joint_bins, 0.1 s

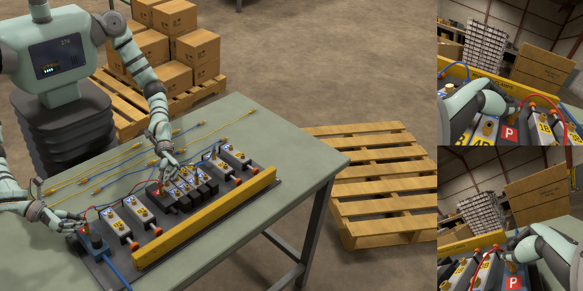R joints 23 19 6 78 81 -53 36, 589 -224 107, 28 87 -41, 95 -30 1, 0, tips 13 33 105, 14 44 106, 5 37 58. L joints 31 18 -29 81 20 -32 101, 600 50 98, 39 -82 -42, -90 -43 -1, 0, tips 16 -35 105, 15 -42 105, 6 -36 57. Torso joints 351. Base. Camera 1430 -464 1036, -58 52 -63, 66 75 2

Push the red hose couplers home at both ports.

128 128 128 128 128 128 128 0 128 128 128 128 128 128 128 128 128 128 128 128 127 128 129 128 0 128 127 127 128 129 127 128 128 129 128 128 128 128
